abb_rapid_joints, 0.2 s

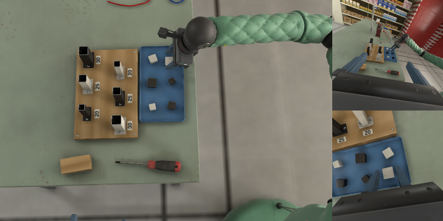R joints 60 51 -48 115 -107 87 13, 764 -220 834, 33 29 -90, 66 -75 0, 44. L joints 32 42 14 139 -87 78 8, 552 273 1086, 54 -81 -24, -82 -57 8, 110. Torso joints 449. Camera 406 154 2086, 20 -18 -96, -76 -65 -3
T_ROB_R: MoveAbsJ [59.8,50.7,-48.5,115.4,-106.8,87.3,13.0], vmax, fine, tool0;
T_ROB_R: g_MoveTo 43.6;
T_ROB_L: MoveAbsJ [32.2,42.4,14.3,139.0,-87.0,78.2,8.0], vmax, fine, tool0;
T_ROB_L: g_MoveTo 110.0;
Set_torso [449.0];

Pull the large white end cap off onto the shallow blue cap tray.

T_ROB_R: MoveAbsJ [61.2,50.6,-47.9,115.5,-105.5,88.7,13.3], vmax, fine, tool0;
